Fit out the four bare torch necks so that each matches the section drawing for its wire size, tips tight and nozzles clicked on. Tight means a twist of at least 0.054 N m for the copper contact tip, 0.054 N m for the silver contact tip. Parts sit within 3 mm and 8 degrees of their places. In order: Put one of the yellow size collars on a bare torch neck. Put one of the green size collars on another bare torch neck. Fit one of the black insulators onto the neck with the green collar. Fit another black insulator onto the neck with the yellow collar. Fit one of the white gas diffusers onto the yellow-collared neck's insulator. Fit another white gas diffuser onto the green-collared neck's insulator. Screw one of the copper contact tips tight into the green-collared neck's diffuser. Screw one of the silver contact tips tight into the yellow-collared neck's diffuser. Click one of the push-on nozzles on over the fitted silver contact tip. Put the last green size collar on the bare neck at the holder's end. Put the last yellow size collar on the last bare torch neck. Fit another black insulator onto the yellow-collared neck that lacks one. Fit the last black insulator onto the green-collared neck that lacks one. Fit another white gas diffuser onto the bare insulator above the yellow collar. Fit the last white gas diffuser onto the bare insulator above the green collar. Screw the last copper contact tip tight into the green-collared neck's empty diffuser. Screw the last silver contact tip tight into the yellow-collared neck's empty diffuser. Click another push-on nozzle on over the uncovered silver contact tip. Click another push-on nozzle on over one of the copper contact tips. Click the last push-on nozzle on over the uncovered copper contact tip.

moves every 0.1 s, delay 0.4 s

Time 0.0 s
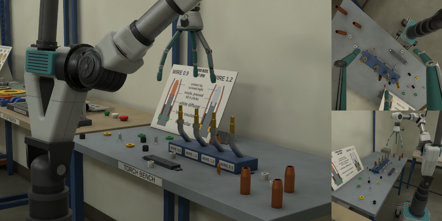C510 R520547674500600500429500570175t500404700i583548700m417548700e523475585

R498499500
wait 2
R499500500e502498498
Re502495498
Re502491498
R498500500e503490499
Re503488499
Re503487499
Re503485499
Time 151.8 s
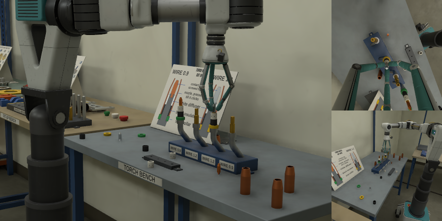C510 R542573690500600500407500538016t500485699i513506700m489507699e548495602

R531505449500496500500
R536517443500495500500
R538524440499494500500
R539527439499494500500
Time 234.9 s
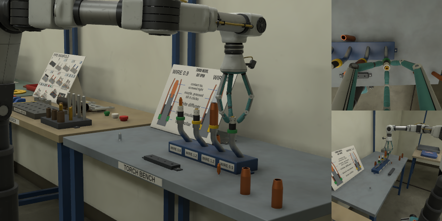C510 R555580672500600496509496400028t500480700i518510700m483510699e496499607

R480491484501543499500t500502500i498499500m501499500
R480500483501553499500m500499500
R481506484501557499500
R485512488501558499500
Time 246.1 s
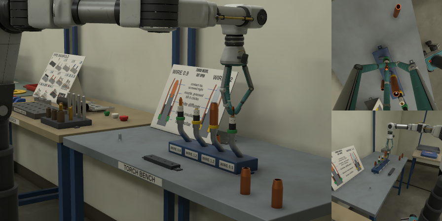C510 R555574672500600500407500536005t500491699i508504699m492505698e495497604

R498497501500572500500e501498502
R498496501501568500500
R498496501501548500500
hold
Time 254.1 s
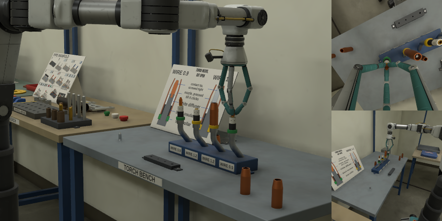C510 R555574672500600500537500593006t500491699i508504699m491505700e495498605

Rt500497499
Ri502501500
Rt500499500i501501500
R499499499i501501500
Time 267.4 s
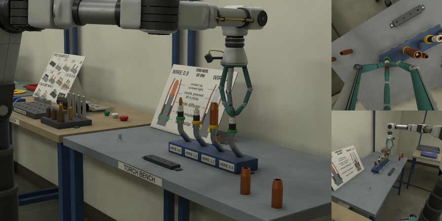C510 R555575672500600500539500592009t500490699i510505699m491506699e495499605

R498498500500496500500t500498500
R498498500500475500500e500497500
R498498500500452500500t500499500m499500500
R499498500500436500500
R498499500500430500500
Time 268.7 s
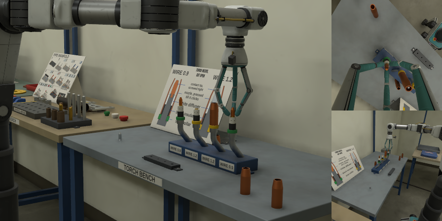C510 R555575672500600500419500559018t500485699i513507700m487508700e495498605

R498499500500429500500
R498498500500429500500
R498498500500428500500
R499498500500428500500e501499502
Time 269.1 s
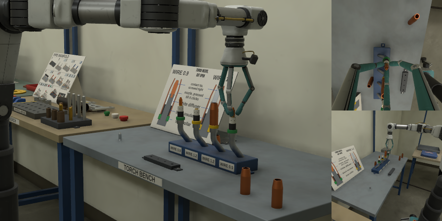C510 R555574672500600500403500474018t500485699i513507700m487508700e495498605

R498499500500428500500
R498498500501428500500
R498498500501428500500
R498498500500428500500
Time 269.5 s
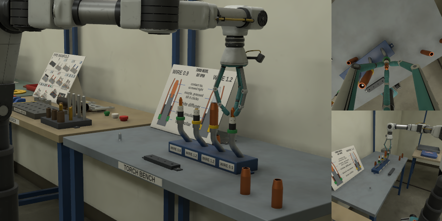C510 R555574672500600500459500409018t500485699i513507700m487508700e495499605

R498499500500429499500
R498499501500429500500t500502500i497499500m503498500e500500501
R499498500500428500500t500504500i495498500m505497500
R499498500500432500500t500504500
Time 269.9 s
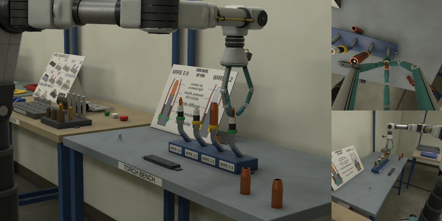C510 R555574672500600500545500410018t500485699i513507700m487508700e495498605

R498498500500453500500t500504500i496497500m505497500
R498499500500476500500t500505500i499499500m501500500
Rt500504498i494496497m506497497
Rt500510495i484491492m516491492
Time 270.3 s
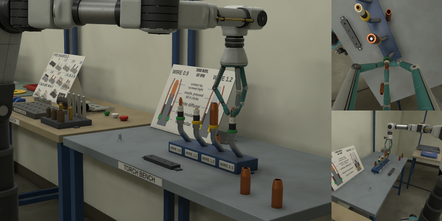C510 R555574672500600500597500477013t500487699i511506700m489506700e495498605

Rt500517492i476485487m525486487
R498498500500504500500t500519492i475485487m526486487
R498497500500523500500t500518493i475486488
R498497500500545500500
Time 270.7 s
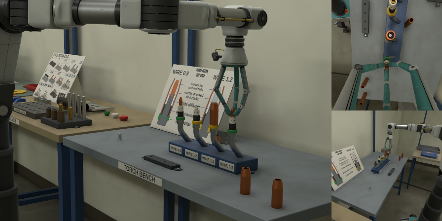C510 R555574672500600500598500519008t500490700i509506700m491505700e495498605

R498497500500561500500e500497500
R498497500500566500500
R498497500500568500500
R498498500500568500500
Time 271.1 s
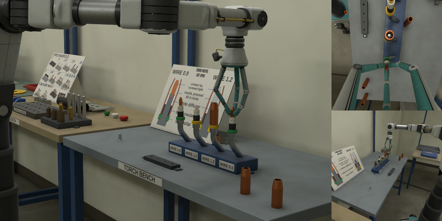C510 R555575672500600500599500511005t500491698i508505699m492504699e495499605

R498498500500568500500
R498498500500568499500
R498498500500568500500
R498498500500567500500
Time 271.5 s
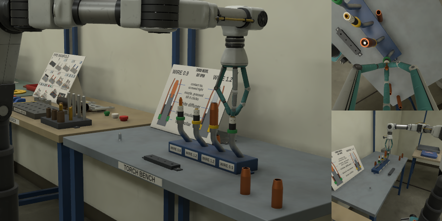C510 R555575672500600500579500438005t500491698i508505699m492504699e495498605

R498498500500567500500
R498498500500568500500e502498503
R498498500500568500500
R498497500500568500500
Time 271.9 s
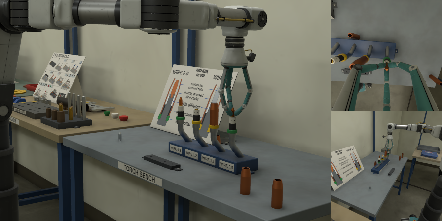C510 R555575672500600500507500400005t500491698i508505699m492504699e495498604

R498498500500568500500
R498498500500568500500
R498498500500567500500
R498498500500566500500
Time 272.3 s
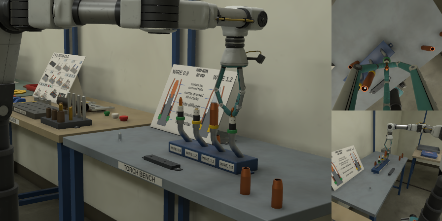C510 R555575672500600500431500428005t500491698i508505699m492504699e495498605

R498498500500559500500
R498498500500550500500
R498498500500540500500e502498503
R498498500500533500500
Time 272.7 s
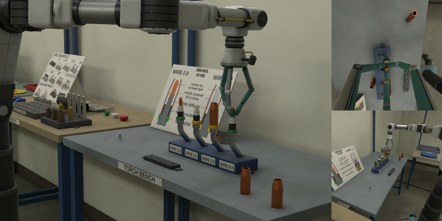C510 R555575672500600500400500503005t500491698i508505699m492504699e495498604

R498497500500527500500t500514495i477490490m521488490
R498498499500523500500t500511496i480494492m516489492
R498498499500518500500i479494492m515488493
R498498500500513500500t500513495i476493490m518486491
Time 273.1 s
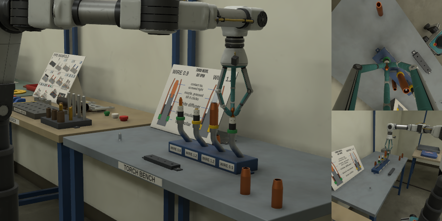C510 R555575672500600500422500563005t500491698i508504699m493505699e495498604

R497498500500508500500t500515495i473492489m520484490
Rt500517493i471491487m522482488
hold
Rm522482488
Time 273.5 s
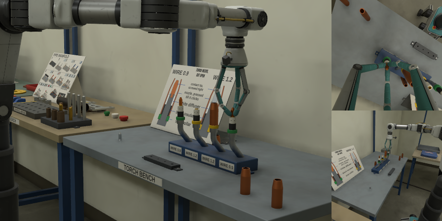C510 R555575672500600500444500583006t500491698i509503699m494506699e495498604

Ri471492487
Rt500513495i478493491m516486491
Rt500504499i492498498m506495498
Rt500499500i501500500m499500500
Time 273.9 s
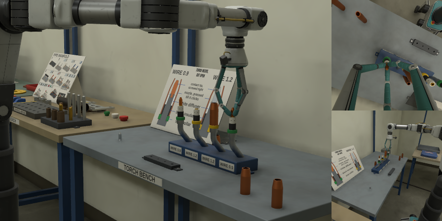C510 R555575672500600500450500587006t500491698i509503699m494506699e495498604

R498498500500499500500t500499500i501501500m499501500
Rt500499500i501501500m499501500
R498498500t500498500i502501500m499501500
R498497500
R498490500t500497500i503502500m497501500
R498482500i503503500m495501500
R495470503500496500500t500497501i502503500m495501500
R490463509500491500500
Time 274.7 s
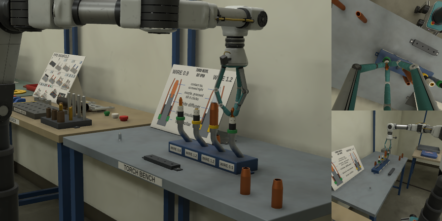C510 R555575672500600500450500586011t500488698i512504699m491508699e495498604

R480463520499483500500t500498501i500501500m498500500
R470468532499475500500i500501500
R460480543499467500500
R453490550500461500500
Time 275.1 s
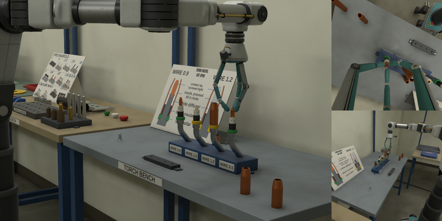C510 R554570672500600501449500586019t500485699i515507699m487509699e495497604

R450501553500455500500
R449507554500451500500e508500525
R449511554500447500500e508500531
R449512553500445501500e507502533
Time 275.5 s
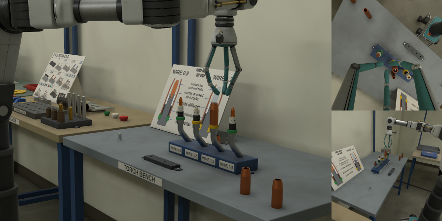C510 R546559682500600500427500568022t500483700i515509699m485509699e496494608

R449513553500443501500e507504537
R450514553500441501500
R451514552501440500500
R451514552501439500500
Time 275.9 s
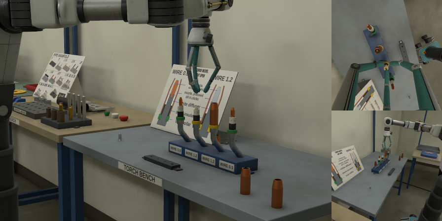C510 R528561701501600500401501516022t500483700i515509699m485509699e499494617

R451513551501439500500
R450513551500439500500
R451513552500439500500
R450514553500439500500e492507554
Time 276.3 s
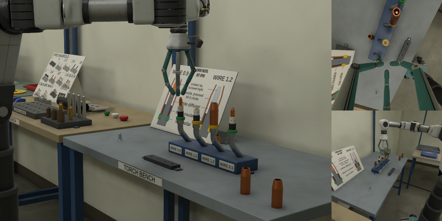C510 R511566720500600499415500447022t500483700i515509699m485509699e501495632

R450515553501441500500e489507554
R450517552501442500500e486506554
R451520551501445500500e483510553
R452524550500447500500
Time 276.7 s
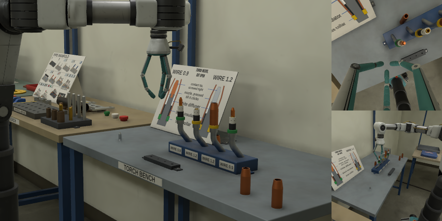C510 R494571739500600499475500403022t500483700i515509699m485509699e501498651

R455531548500451500500
R458538544501454500500
R466543536501461500500
R474546527501467500500
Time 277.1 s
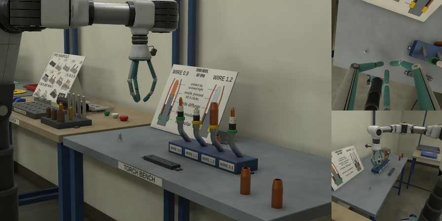C510 R476578757500600500545500411022t500483700i515509699m485509699e496500671

R483543516501475500500
R490538509501482500500
R495528503501489500500
R497519501
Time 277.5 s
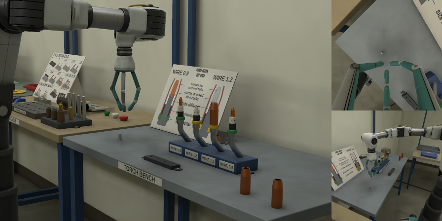C510 R462591774500600499586499450022t500483700i515509699m485509699e486507689

hold
R499503500
hold
hold
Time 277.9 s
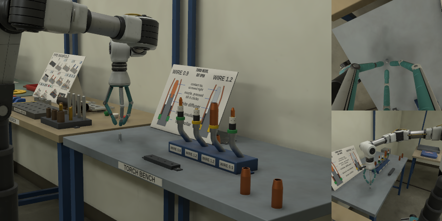C510 R457605778500600499596500473022t500483700i515509699m485509699e482514694

hold
R499503500
R500509500
R500518500
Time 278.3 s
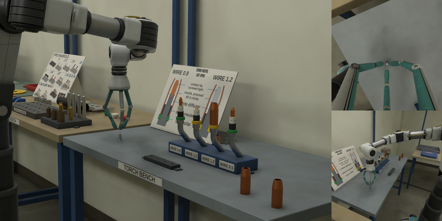C510 R457608778500600500597500475022t500483700i515509699m485509699e481516695

R499523500
R498520500
R498513500
hold
hold
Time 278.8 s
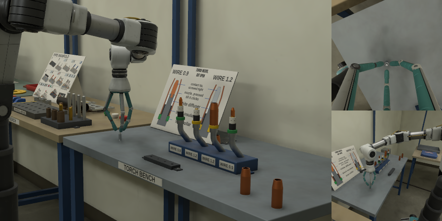C510 R458611778500600500597500475022t500483700i515509699m485509699e481517695

R499499501
Rt500505500i496498500m504498500
hold
Rt500505500i496498500m504498500
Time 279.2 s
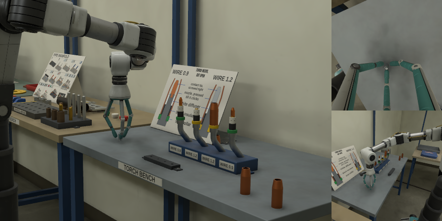C510 R458617778500600500597500475022t500483700i515509699m485509699e479521695

Rt500505500i496497500m504497500
Rt500505500i496497500m504497500
Rt500506500i496497500m504497500
Rt500504498i495497498m505497498
Rt500510495i487493494m513493494
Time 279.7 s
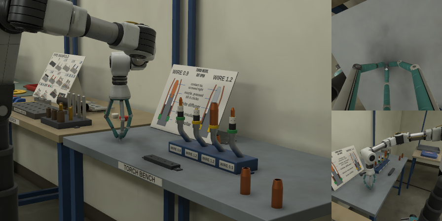C510 R458617779500600500597500475013t500488700i511507699m489507699e479521695

Rt500516493i480489490m520488490
Rt500516493i480488490m521488490
hold
Rt500515494
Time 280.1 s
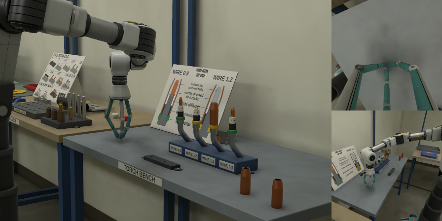C510 R458617779500600500597500475008t500491700i509505700m490506700e479521695

hold
hold
R499491499
R500480498500499500500
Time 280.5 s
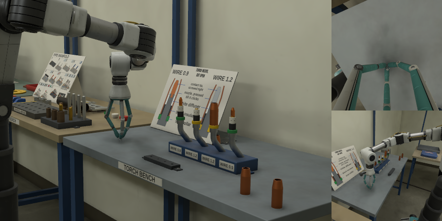C510 R458617779500600500597500475005t500492698i508505699m491505699e479521695

R503464495500497500500
R509452490500494500500
R519445480500491500500
R528444470500488500500
R537448462499486500500
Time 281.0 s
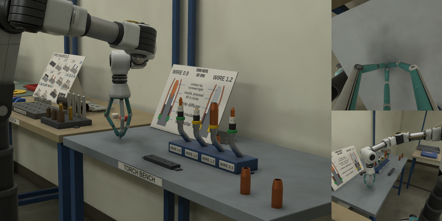C510 R458614778500600500597500475005t500492698i508505699m491505699e480519695

R541453458499485500500
R544459455499483500500
R546463453499482500500
R547466451499481500500
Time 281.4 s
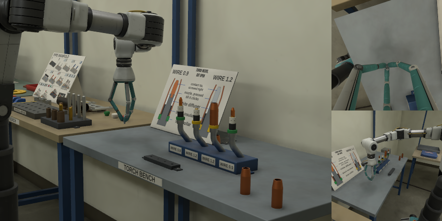C510 R464597772500600501599500485005t500492698i508505699m492505699e487510687

R548468451499481500500
R548470451499481500500
R548469452499481500500
R548470451499482500500
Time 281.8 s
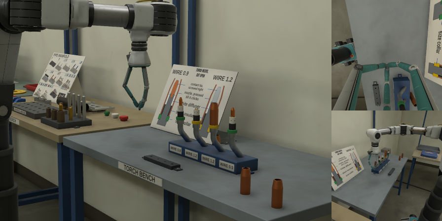C510 R480581757500600501600500505005t500492698i508505699m492505699e496501669

R548471451499483500500e503487454
R549475450499484500500e500488454
R548479451499485500500
R544489455500487500500t500514495i479489490m520487490
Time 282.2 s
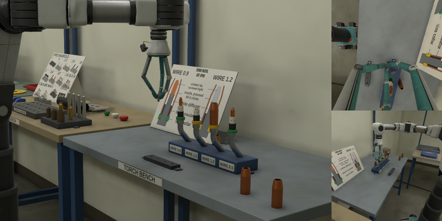C510 R498571739500600501596500528005t500492698i508505699m492505699e501497650

R538499461500490500500
R528512471499492499500
R518520481499494499500
R508522491
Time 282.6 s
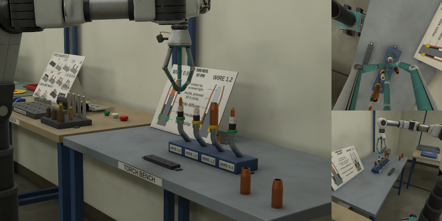C510 R516562721500600500588500547005t500492698i508505699m492505699e501493633

R502517496
R499509499
hold
R498500500
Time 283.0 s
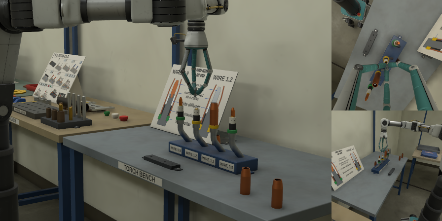C510 R528565710500600500582500557005t500492699i508505699m491505699e500494625

hold
Rt500514495i480488490m521488490
hold
hold
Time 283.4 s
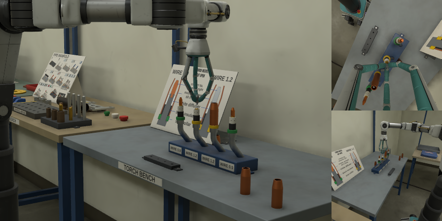C510 R529570709500600500582500558005t500492699i508505699m491505699e500496624

R497501499503500497500
R495504498506500494500
R495506498
R496506499503500497500
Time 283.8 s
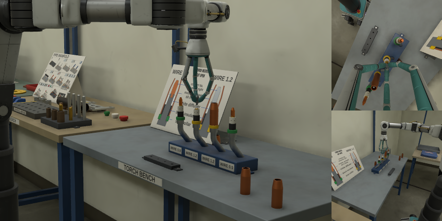C510 R529570709500600500582500558005t500492699i508505699m491505699e500496624

R498506501
R499505501
hold
R498500500500504500500
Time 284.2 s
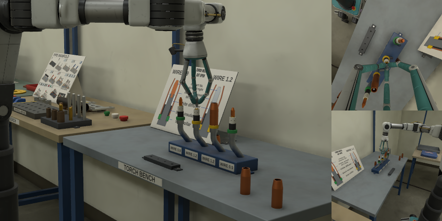C510 R528571708505600505582493557005t500492699i508505699m491505699e500497620

R498499501500524500500
R498499502500548500500
R498499502500564500500e502498510
R498499503500570500500
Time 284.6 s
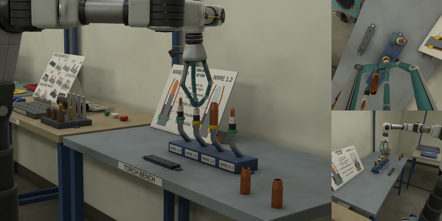C510 R528573709506600505582492557005t500492699i508505699m491505699e499497619

R499499503500572500500
R499499503500572499500
R500499502500572499500
R500499502500572499500e502499513
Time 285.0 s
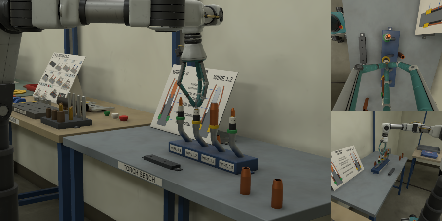C510 R528573709507600501600493504005t500492699i508505699m491505699e500497621

R501499501500572500500
R501499501500573500500
R501499500500573500500
R501499500500572499500
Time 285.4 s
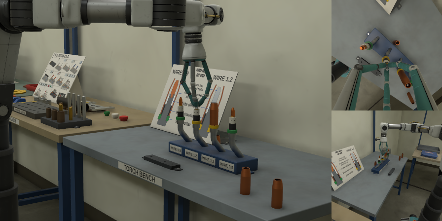C510 R528573709506600495566492425005t500492699i508505699m491505699e501497626

R501499499500572499500
R500499499500572500500
R500499498500572500500e499503494
R500499498500572500500
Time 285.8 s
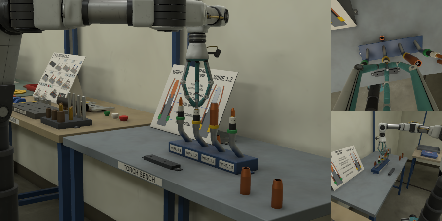C510 R529573709499600492483492402005t500492699i508505699m491505699e501497630

R499499498500572500500
R499499498500572500500
R498498497500572500500e498501485
R498498498500572500500
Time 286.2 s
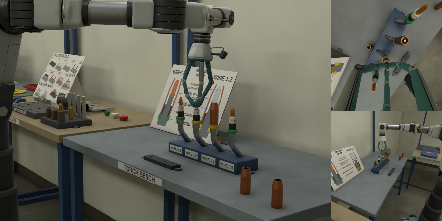C510 R529573709494600495413492451006t500492699i508505699m492505699e501499629

R497497498500572500500
R497497498500573501500
R496496499500573501500
R496496500500568500500e498496490
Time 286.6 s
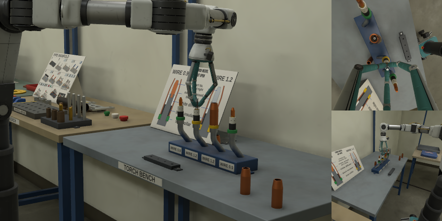C510 R529573708493600502407492537005t500492699i508505699m492505699e500499625

R496495500500547500500
R497495500500524500500
R498496500
hold
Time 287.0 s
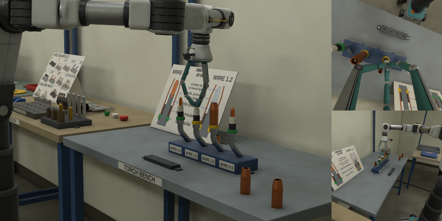C510 R529573708497600507471492595006t500492699i508505699m492505699e500499620

Rt500513495i479490490m521487489
R498498500
hold
hold
